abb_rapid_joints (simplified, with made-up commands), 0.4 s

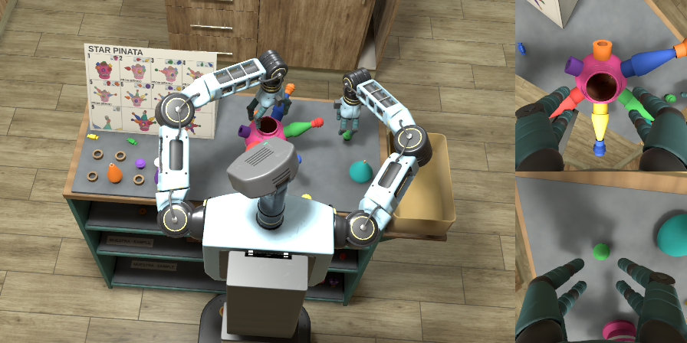R joints 111 36 -122 75 -68 77 26, 567 -246 954, 0 0 -100, -100 -9 0, 45, tips 19 -30 131, 19 30 131, -19 30 131, -19 -30 131. L joints 123 11 -108 76 -56 88 5, 485 13 1088, 0 0 -100, 59 -81 0, 84, tips 19 50 131, 19 -50 131, -19 -50 131, -19 49 131. Torso joints 675. Base. Camera -635 45 2566, 53 -1 -85, 5 -100 4
T_ROB_R: MoveAbsJ [111.2,36.0,-122.0,74.5,-68.1,77.1,26.4], v10, fine, tool0;
T_ROB_R: g_MoveTo 44.6;
T_ROB_R: Set_thumb [18.6,-30.4,130.7];
T_ROB_R: Set_index [18.6,30.4,131.0];
T_ROB_R: Set_middle [-18.6,30.1,131.1];
T_ROB_R: Set_ring [-18.6,-29.7,130.9];
T_ROB_L: MoveAbsJ [122.9,11.4,-108.3,76.4,-56.2,87.9,5.4], v10, fine, tool0;
T_ROB_L: g_MoveTo 84.2;
T_ROB_L: Set_thumb [18.8,50.0,130.9];
T_ROB_L: Set_index [18.6,-50.4,131.0];
T_ROB_L: Set_middle [-18.6,-49.8,131.0];
T_ROB_L: Set_ring [-18.6,49.5,130.9];
Set_torso [674.7];
Set_base [0.0,0.0,0.0];

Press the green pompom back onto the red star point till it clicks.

T_ROB_R: Set_thumb [18.5,-30.8,130.5];
T_ROB_R: Set_index [18.6,29.9,130.7];
T_ROB_R: Set_middle [-18.6,30.2,131.0];
T_ROB_R: Set_ring [-18.6,-29.8,130.9];
T_ROB_L: MoveAbsJ [121.9,11.5,-108.6,77.1,-57.0,87.1,4.1], v30, fine, tool0;
T_ROB_L: g_MoveTo 84.1;
T_ROB_L: Set_thumb [18.8,50.1,130.8];
T_ROB_L: Set_middle [-18.6,-50.3,130.9];
T_ROB_L: Set_ring [-18.6,49.8,130.8];
Set_base [0.0,-0.1,0.0];
